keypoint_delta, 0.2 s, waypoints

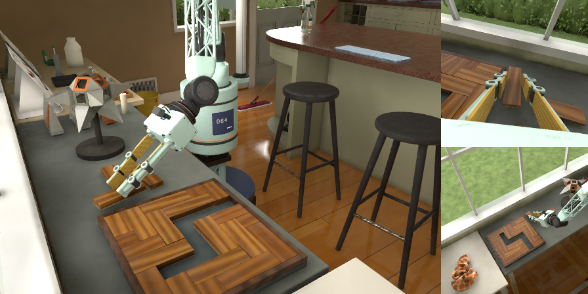R -273 509 833, -62 55 -56, -67 0 74, 43. Base. Camera 581, -1 44 90, 100 2 0

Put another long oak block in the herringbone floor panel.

R622472467477498518497498511 B499500500
